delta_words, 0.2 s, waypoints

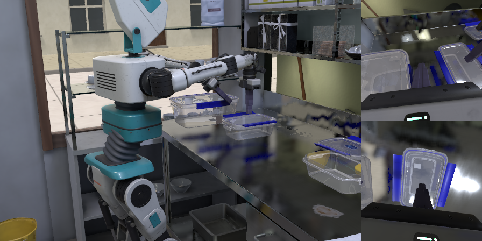R 326 467 1952, 0 100 0, 39 0 -92, 0. L 248 449 2129, 71 70 11, 27 -12 -96, 0. Camera 592, -1 25 97, 100 3 0

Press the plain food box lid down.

R right 13 up 1 near 29 tipaway 7 ccw 1 tipright 4 L right 22 down 8 near 54 tipaway 0
